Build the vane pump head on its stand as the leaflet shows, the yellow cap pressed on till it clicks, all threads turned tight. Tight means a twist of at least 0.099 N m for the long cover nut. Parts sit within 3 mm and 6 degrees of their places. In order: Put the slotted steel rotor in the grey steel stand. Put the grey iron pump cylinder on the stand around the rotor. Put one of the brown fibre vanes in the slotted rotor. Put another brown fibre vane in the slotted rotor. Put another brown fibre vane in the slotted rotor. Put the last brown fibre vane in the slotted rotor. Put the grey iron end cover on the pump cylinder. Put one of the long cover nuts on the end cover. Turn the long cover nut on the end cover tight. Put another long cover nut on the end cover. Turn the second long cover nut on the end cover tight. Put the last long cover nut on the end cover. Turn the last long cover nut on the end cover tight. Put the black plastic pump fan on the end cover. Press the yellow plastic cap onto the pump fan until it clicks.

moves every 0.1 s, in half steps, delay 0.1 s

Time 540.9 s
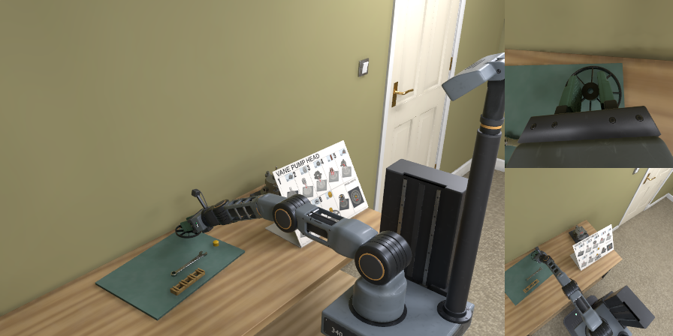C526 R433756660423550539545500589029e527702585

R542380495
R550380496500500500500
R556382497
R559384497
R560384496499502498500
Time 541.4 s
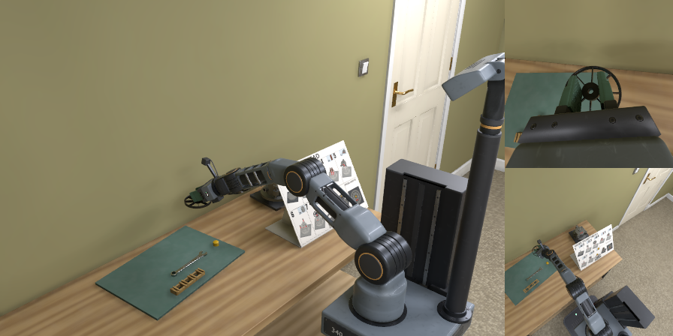C526 R447721659423550539545500589029e538665580

R559382497
R559382497
R557390498
R552398498500500500500
R537422499
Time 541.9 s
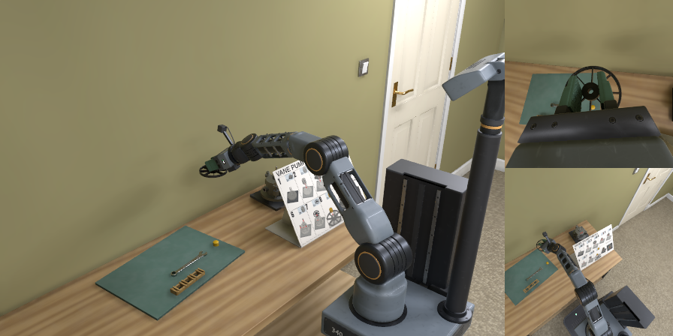C526 R461694658423550540546500589029e548649574

R524450499
R511476501500502500500
R504492502
hold
hold
B498500500
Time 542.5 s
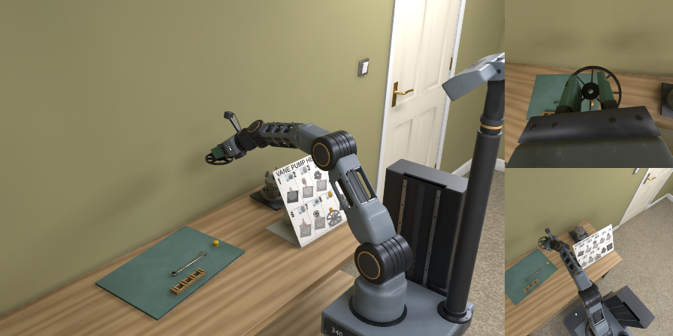C526 R465684658424550541547500588029e553644571

B493500500
B486500500
B478500501
B471500502
B464500502
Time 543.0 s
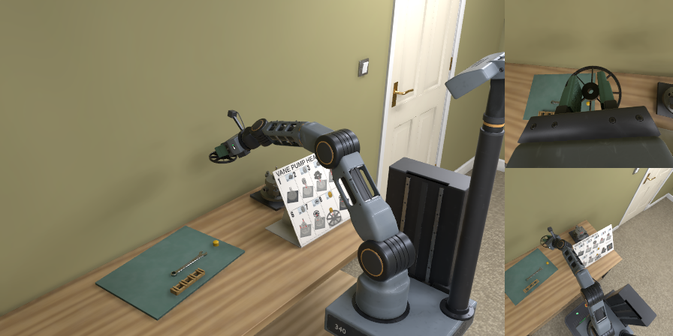C526 R470684664424550541547500588029e559644577

B457500502
B451500502
B445500502
B440500501
B437500501
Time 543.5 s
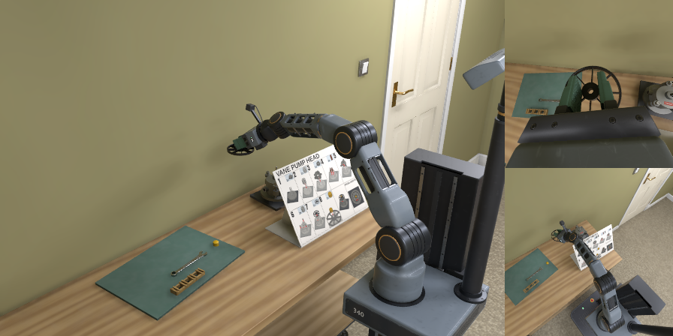C526 R487684682424550541547500588029e578644597

B434500501
B431500501
B429500501
B428500501
B427500501
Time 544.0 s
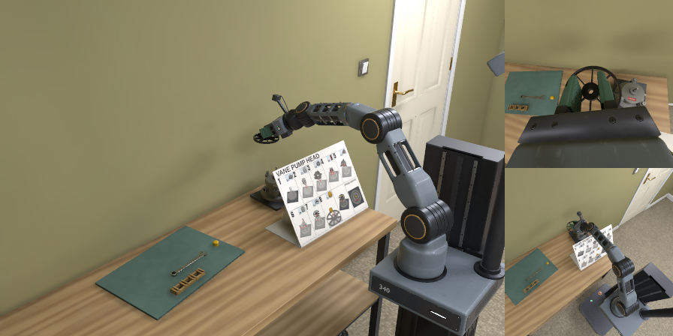C526 R512684709423550540547500588029e603644625

B428500500
B430500500
B433500501
B436500501
B440500501
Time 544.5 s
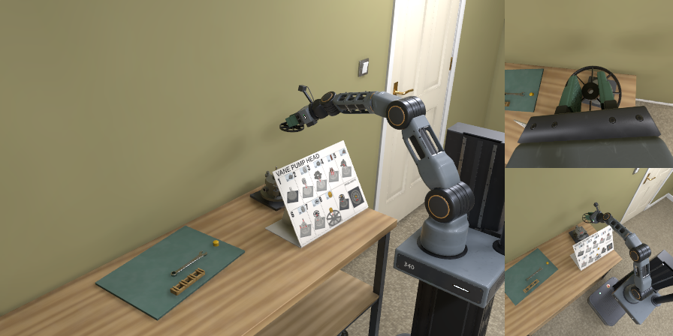C526 R535684734423550540547500589029e624644647

B445500500
B450500500
B455500500
B462500501
B469500500
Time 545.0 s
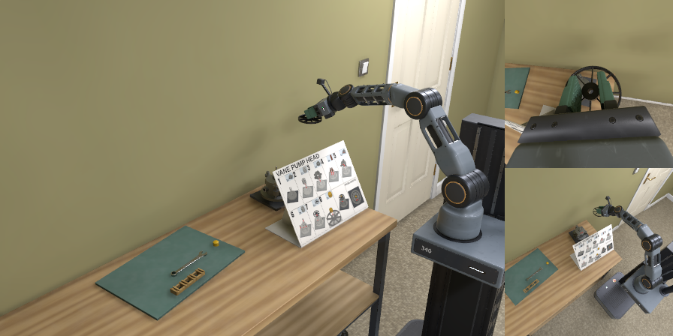C526 R555684755423550540546500589029e643644668

B476500500
B484500500
B492500500
B497500501
B496500506
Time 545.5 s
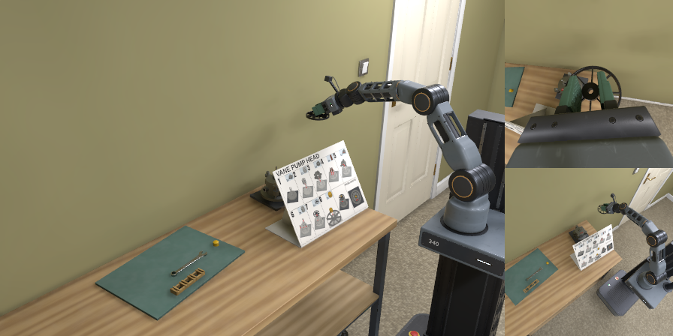C526 R562684763423550540546500589029e651644677

B493500514
B489499523
R499500498 B485499531
B481499538
B477499544
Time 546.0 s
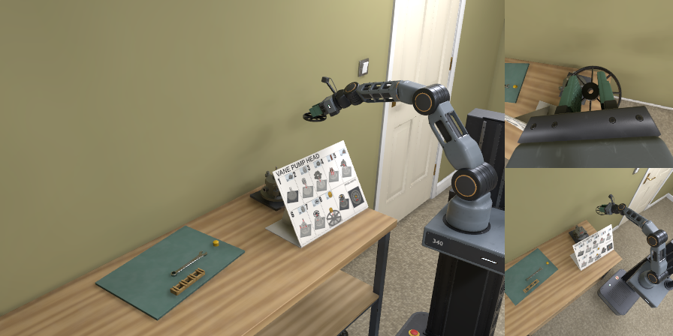C526 R557684757420550534539500592029e653644678

R500498500 B474498551
B471498558
R499500498 B468498563
B466498566
R500500500500498500500 B464497572
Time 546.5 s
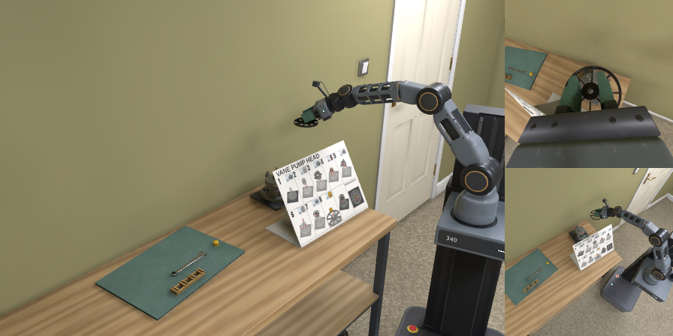C526 R547684741415550518521500598029e655644680

B462497576
B460497578
B459497579
B458496582
R500500498 B458496584
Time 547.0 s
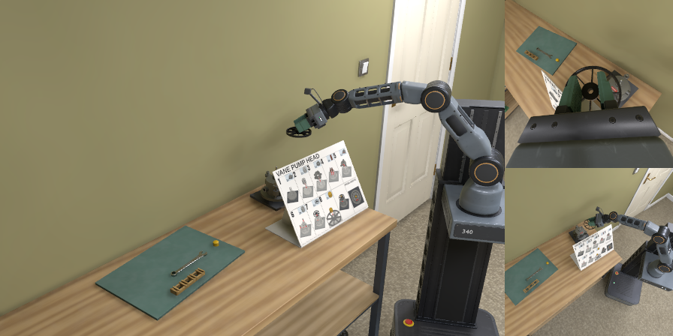C526 R538684713414550493492500600029e659644686

B458496582
B458496580
B459496579
B460497577
B462497574
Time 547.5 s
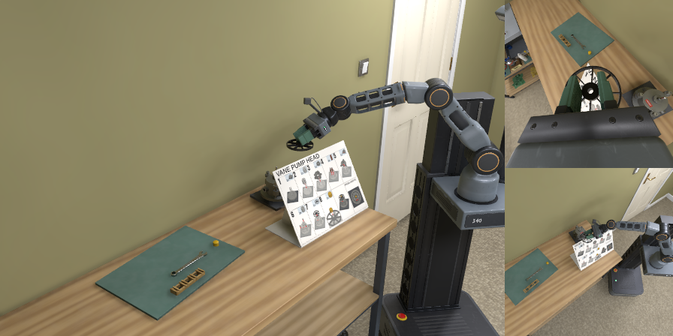C526 R538684680420550466461500592029e661644693

B464497572
B466497569
R500500500 B468497562
B471498556
B474498549
